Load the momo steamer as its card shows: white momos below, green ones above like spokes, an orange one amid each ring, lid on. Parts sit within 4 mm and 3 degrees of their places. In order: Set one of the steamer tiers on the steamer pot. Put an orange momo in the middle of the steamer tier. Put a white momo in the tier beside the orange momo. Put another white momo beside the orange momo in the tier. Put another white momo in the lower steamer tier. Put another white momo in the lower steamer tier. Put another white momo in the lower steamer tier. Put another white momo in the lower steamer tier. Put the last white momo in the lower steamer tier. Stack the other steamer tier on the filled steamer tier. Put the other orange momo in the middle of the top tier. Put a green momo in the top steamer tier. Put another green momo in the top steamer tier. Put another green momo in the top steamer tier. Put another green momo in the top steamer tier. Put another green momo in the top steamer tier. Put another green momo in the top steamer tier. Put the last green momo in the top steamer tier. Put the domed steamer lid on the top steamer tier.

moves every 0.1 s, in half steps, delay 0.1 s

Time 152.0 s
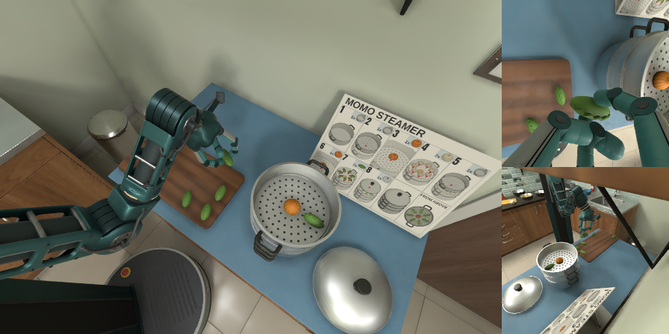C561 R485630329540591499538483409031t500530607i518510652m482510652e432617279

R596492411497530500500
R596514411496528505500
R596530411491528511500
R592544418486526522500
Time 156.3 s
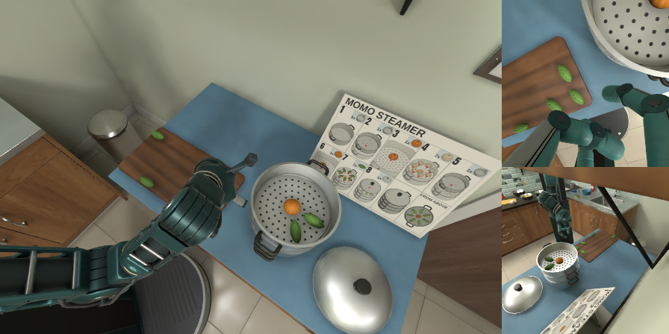C561 R481635304508596525501525403045t500530607i527516652m473516652e427624257

R432592522516500509500
R463596513510500506500
R484592507
R496582502
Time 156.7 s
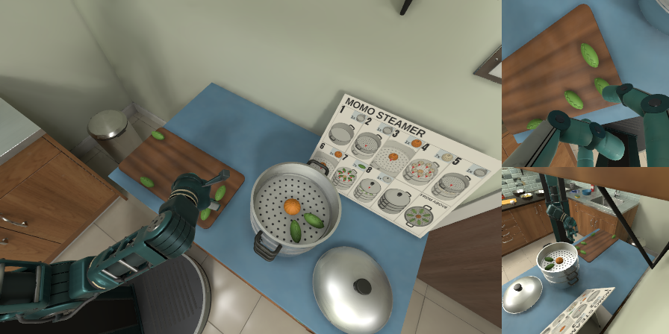C561 R466654310501593537499537407045t500530607i527516652m473516652e407629251

R498566499
R500546500
R500526500
R500510500
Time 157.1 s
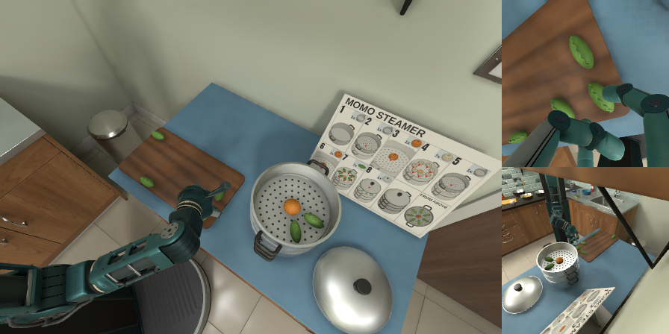C561 R465668310500593537499537407045t500530607i527516652m473516652e403629250

hold
R500500500
hold
R498508499500502500500
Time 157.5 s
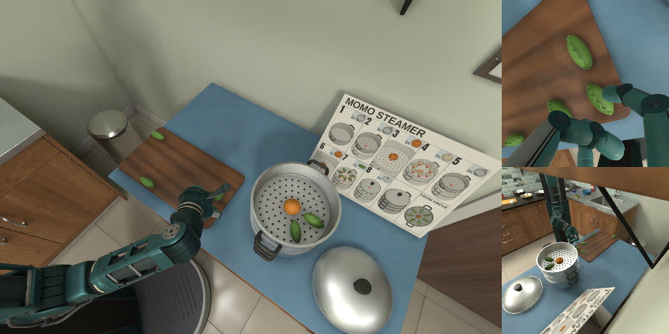C561 R465670310501593537499537407045t500530607i527516652m473516652e403629250

R498532499
R500546500500502500500
R500542500
R500526500
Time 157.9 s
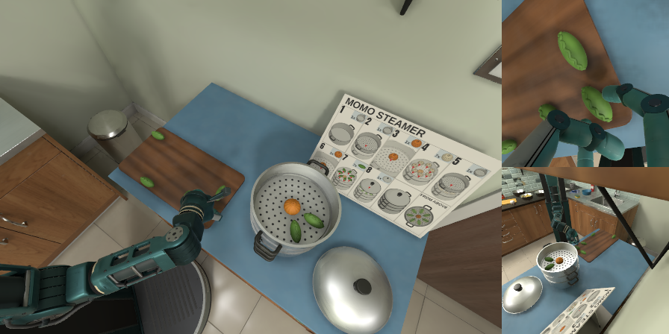C561 R465676310501593537497537407045t500530607i527516652m473516652e402629250

R500512500
hold
hold
Ri495497500m505497500
R500500500i491495500m508495500
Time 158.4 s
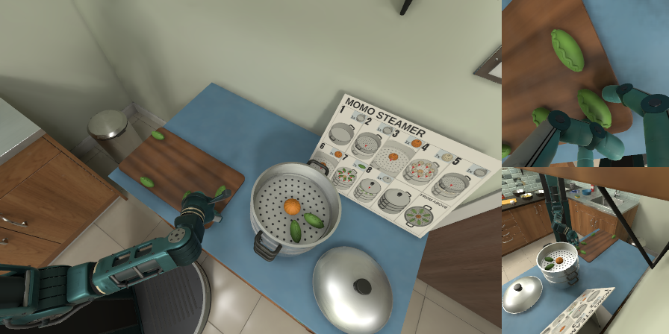C561 R465678310501593537497537407045t500530607i527516652m473516652e402629250

hold
Ri495497500
Ri497498500m503498500
Ri496498500m505497500
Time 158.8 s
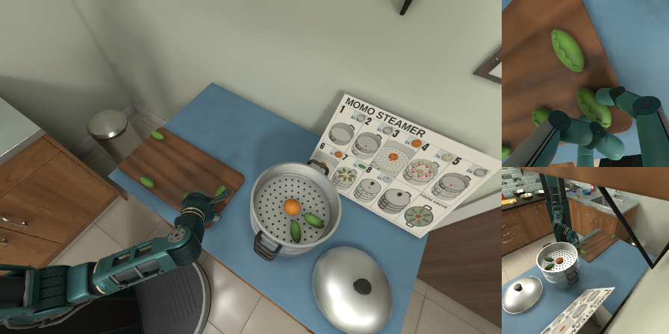C561 R465678310501593537497537407034t500530607i520512653m480512653e402629250

Ri494497500m506496499
Ri493496499m507496498
Ri493496498m508495497
Ri493496497m508495496
Ri493496495m508495495
hold
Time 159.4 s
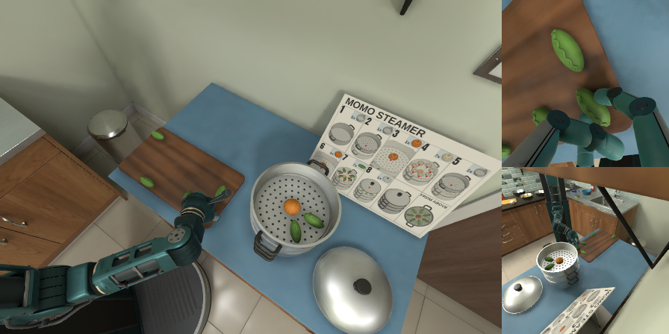C561 R465678310501593537497537407032t500530607i519511654m481511653e402629250

R500496500
R500480500
R500462500
R500444500
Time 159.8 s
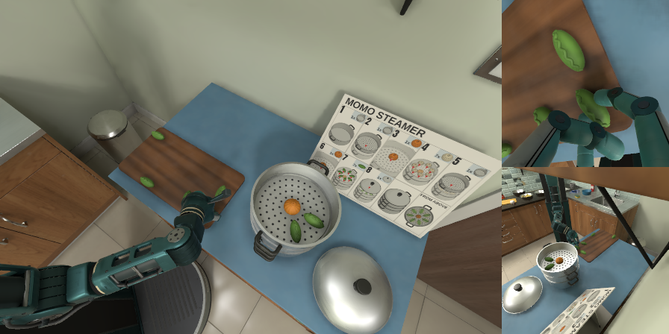C561 R465677310501593537497537407031t500530607i518510652m482510652e402629250

R500438500
R500458500
R500484500
hold
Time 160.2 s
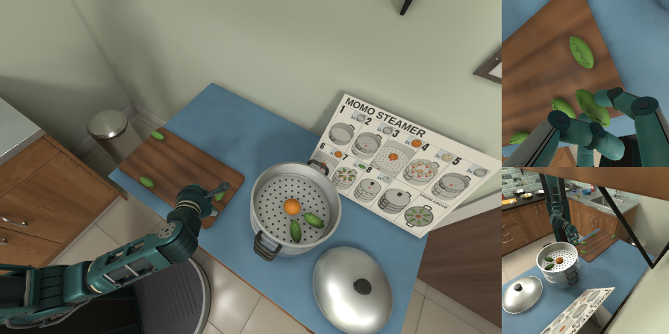C561 R465666310501593537497537407031t500530607i518510652m482510652e402629250

hold
R500490500
R500478500
R500458500
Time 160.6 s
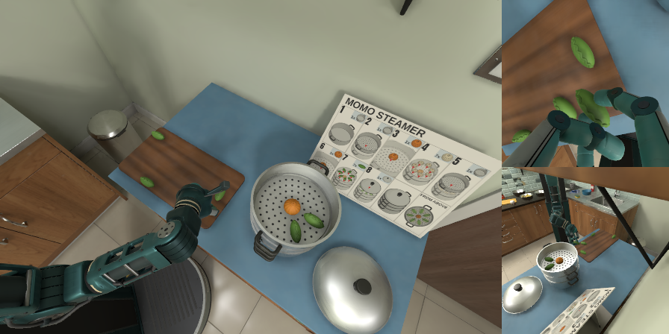C561 R465665310501593537497537407031t500530607i518510652m482510652e402629250

R502440501
R508422499500504500500
R521410500500508500500
R545406499500516500500
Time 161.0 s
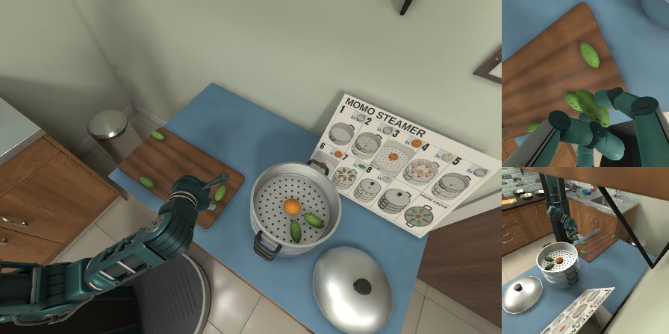C561 R466651310502593537496537407030t500530607i518510652m482510652e405629251

R572408498500526500500
R602418497502538501500
R622430495500546500500
R632450496500548500500
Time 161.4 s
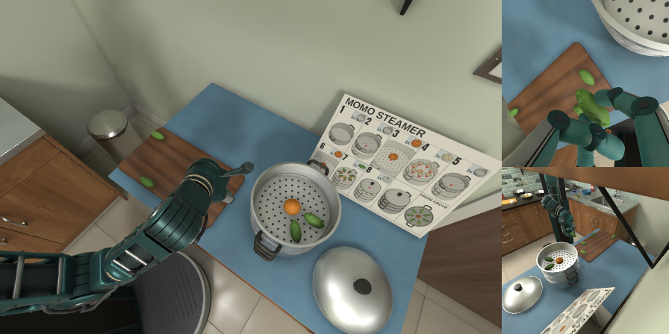C561 R483633309510593537476538411031t500530607i518510652m482510652e420626256

R633470494501548498500
R633488494500550497500
R631498493501552496500
R633510494501550496500
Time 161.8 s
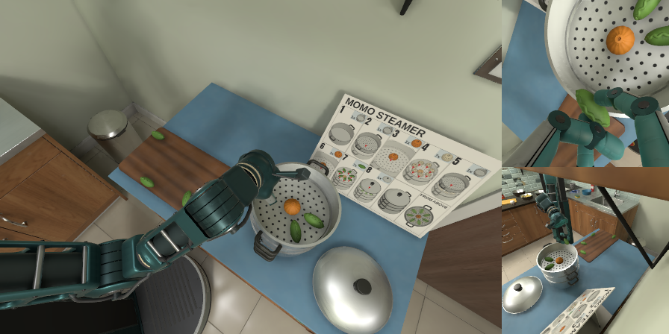C561 R511627308522593531446538425031t500530607i518510652m482510652e437620260

R631524493502550494500
R622544495502546494500
R606560495500540494500
R576564496497530500500
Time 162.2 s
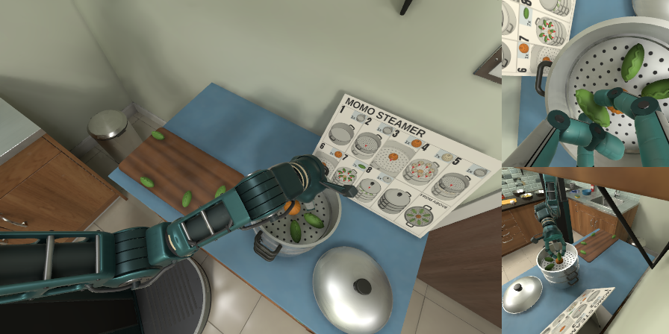C561 R538633307532592524425540447030t500530607i518510652m482510652e447613264

R545560499496518505500
R518550500497508503500
R503542500
R498528499
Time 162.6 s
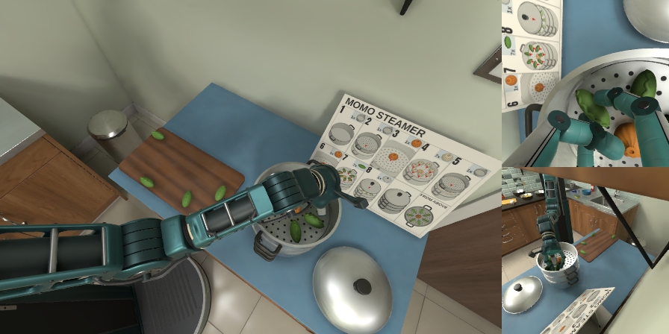C561 R547644306532593518418537456031t500530607i518510652m482510652e452608267

R498518499
R500508500
hold
hold
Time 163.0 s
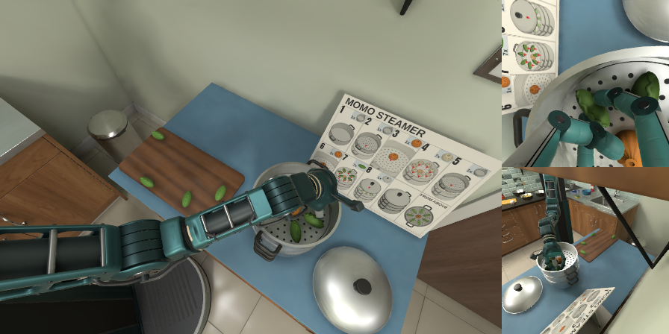C561 R547647306533593518419538456030t500530607i518510652m482510652e452609267

hold
Ri511506500m490506499
Ri509505499m492505498
Ri509505498m492505498
Ri505503500m494503500
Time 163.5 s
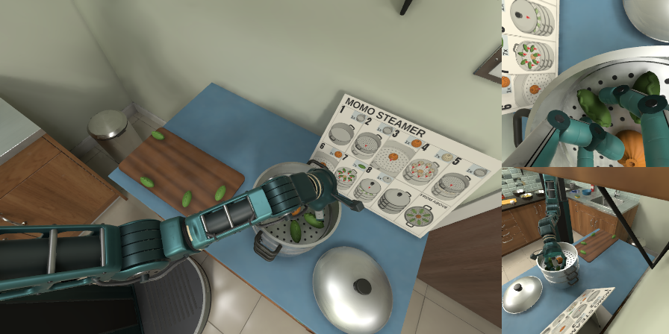C561 R547647306533593518419538456041t500530607i525514651m476514650e451609267

Ri500500501m498501502
Ri499499502m500500503
Rm502499502
hold
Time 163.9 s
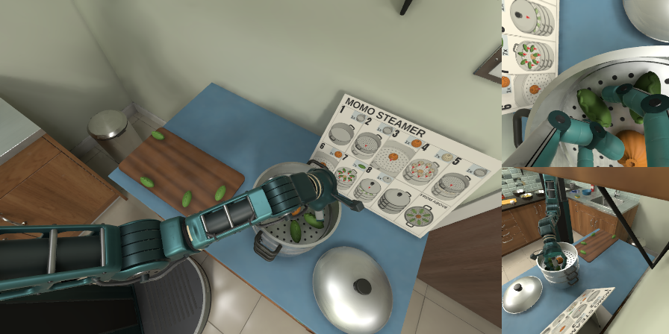C561 R547647306533593518419538456045t500530607i527515652m473516652e451609267

hold
R500490500
R500478500
R497456500501500498500
R494438500502500494500
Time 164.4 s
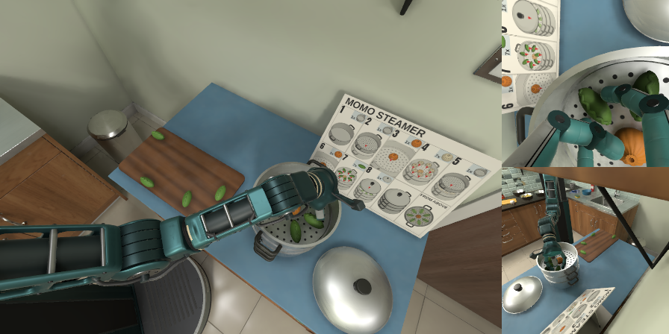C561 R547645306533593518419538456043t500530607i526515652m474515652e452609267

R486428501504496485500
R471430507507490480500
R435448518503476490500
R399468530496462505500
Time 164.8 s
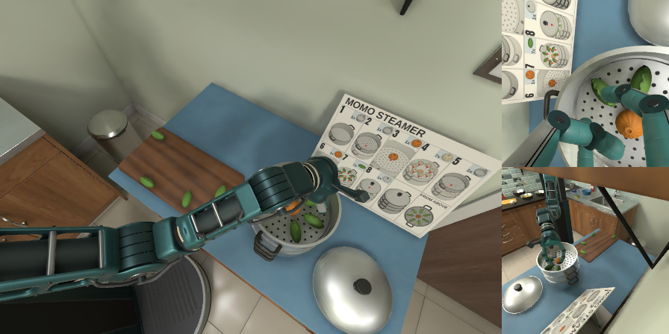C561 R544631307541589522424546455043t500530607i526515652m475515652e448612266

R380486537492454509500
R372496541494450510500
R370502540494448510500
R368504538495448509500
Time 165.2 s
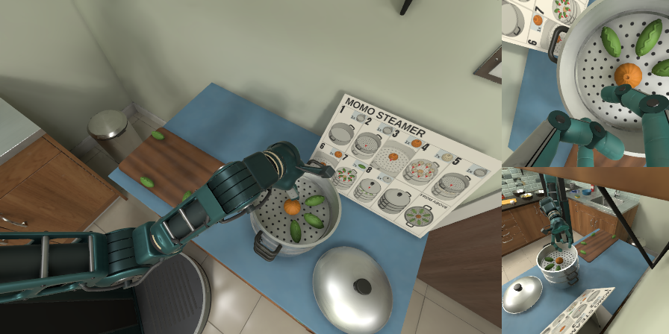C561 R520627314530591530440542433043t500530607i526515652m475515652e440617265

R367516537496448507500
R368532538498448506500
R382554534499454504500
R400572529500462503500
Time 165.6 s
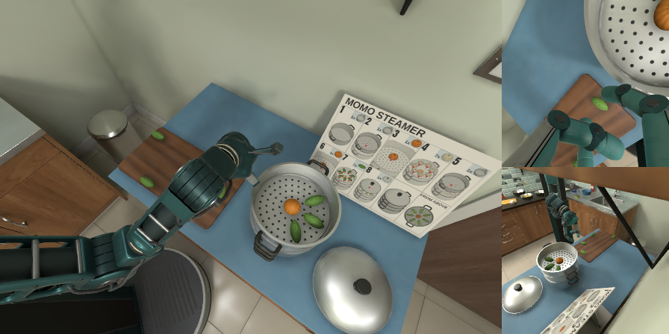C561 R492630322515592535467538414043t500530607i526515652m475515652e430622263

R431586520500474503500
R458594512500484503500
R483598504502492501500
R494596500
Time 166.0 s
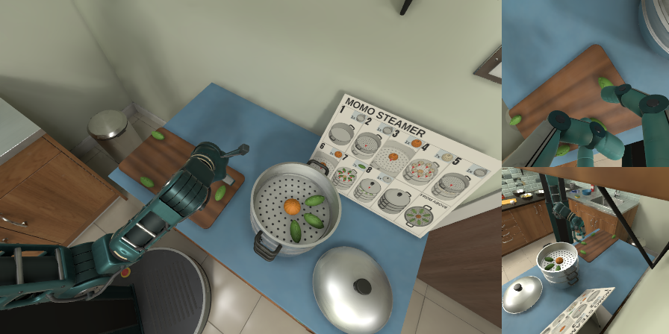C561 R477647326507593537484537409043t500530607i526515652m475515652e418627259

R500586500500500500500
R500574500
R500554500
R500532500
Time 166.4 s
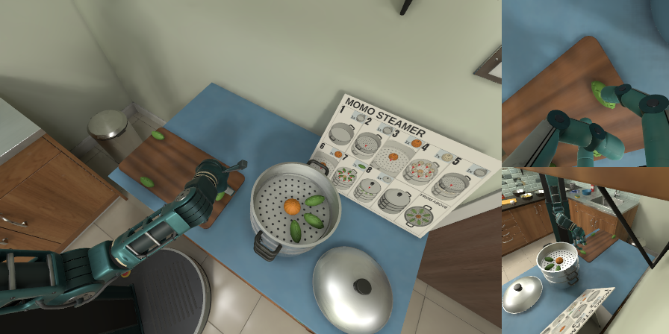C561 R476665326506593537485537408043t500530607i526515652m475515652e413628257

R501514498
hold
hold
hold
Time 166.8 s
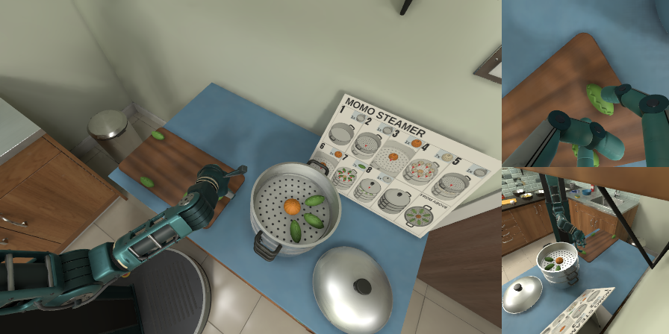C561 R476670326506593537485538408043t500530607i526515652m475515652e413628256

Ri501501500m498501500
hold
hold
hold
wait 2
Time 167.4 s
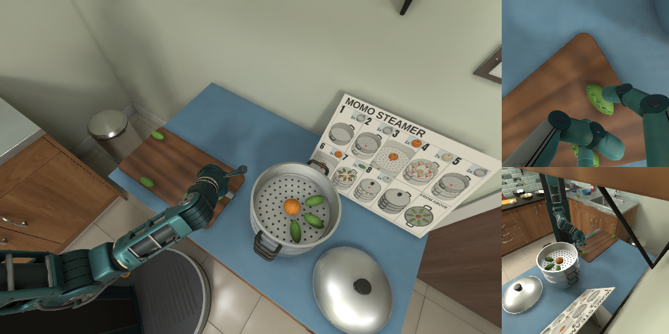C561 R476670326506593537485538408045t500530607i527516652m473516652e413628256

hold
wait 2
R500524500500502500500
R499546502500504500500
R497548500
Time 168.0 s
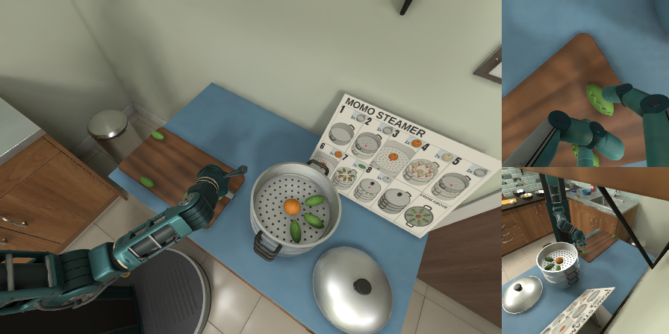C561 R476671326506593537485538409045t500530607i527516652m473516652e413628256

R500532500
R501516498
hold
hold
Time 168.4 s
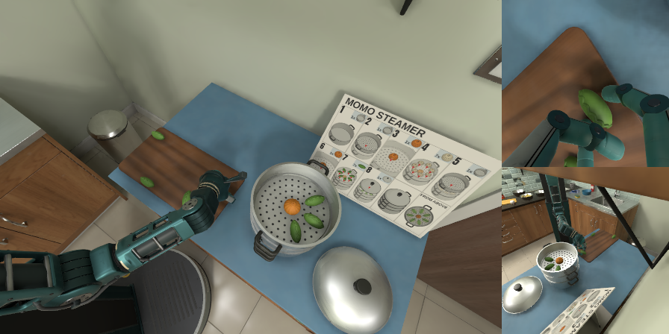C561 R476679326506593537484537409045t500530607i527516652m473516652e412628256

hold
Ri492495500m509495500
hold
hold
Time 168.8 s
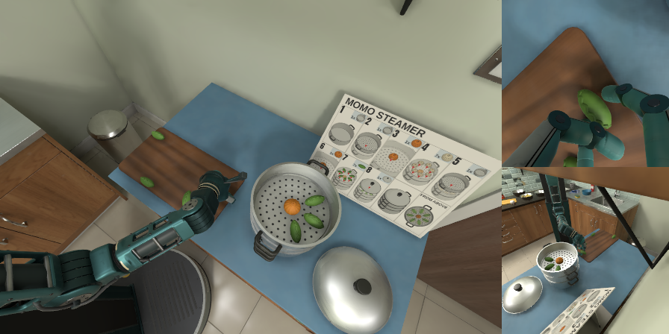C561 R476678326507593537484538409043t500530607i526515652m474515652e412628256

Rm503498500
Ri496498500m504498500
Ri494497499m505497499
Ri493496499m506496498
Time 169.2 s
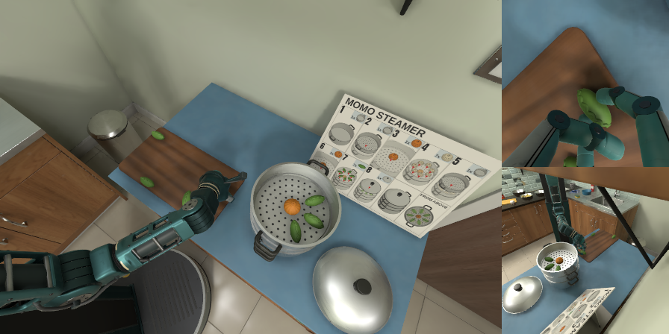C561 R476678326507593537484538409034t500530607i520512653m480512653e412628256

Ri492495498m507496497
Ri492495497m508496496
Ri492496496m508495495
hold
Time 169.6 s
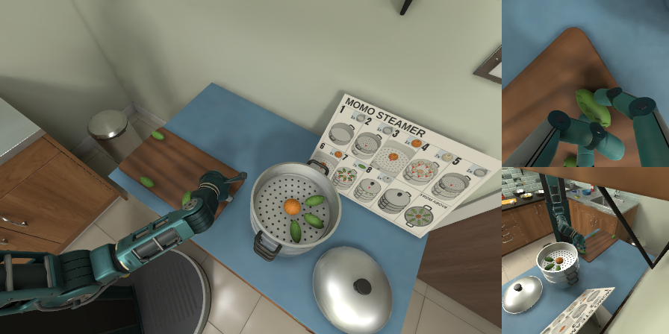C561 R476678326507593537484537409032t500530607i518511654m481511653e412628256

hold
R500480500
R500460500
R500442500
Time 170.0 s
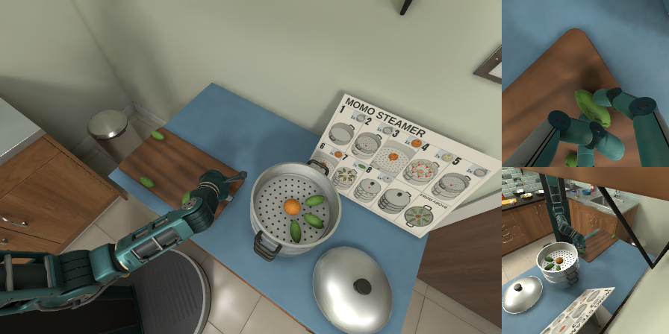C561 R476676326507593537484538409031t500530607i518510653m482511652e412628256

R500438500
R500458500
R500484500
hold
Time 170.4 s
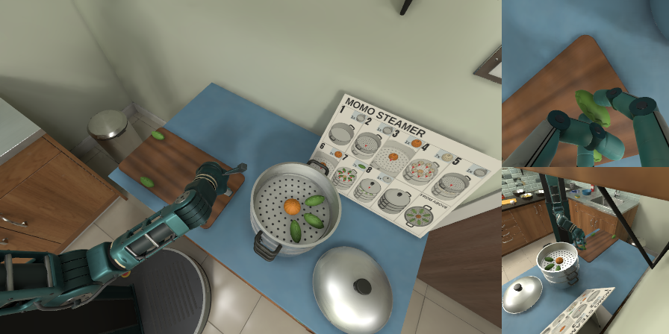C561 R476666326507593537484537409031t500530607i517510653m482510651e412628256

hold
R500490500
R500476500
R500454500
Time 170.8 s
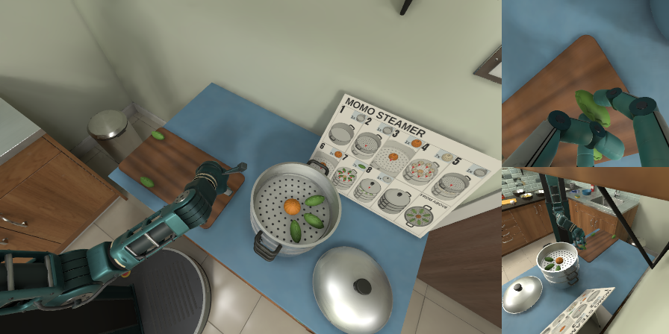C561 R476665326507593537484538409030t500530607i517510653m482510651e413628256

R500434500
R508418499
R520408498
R548404493
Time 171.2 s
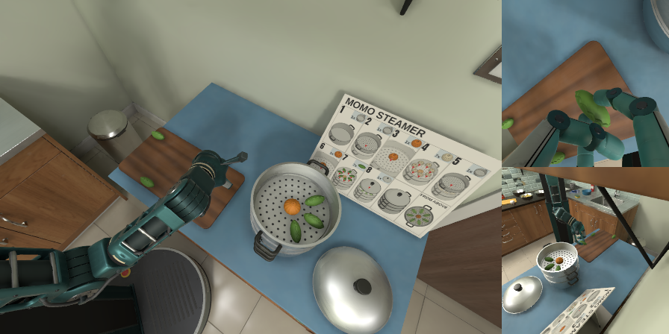C561 R477650326507593537484538409031t500530607i517510653m482510651e415627258

R576404491
R605412487499502502500
R625426482
R635446480500502500500
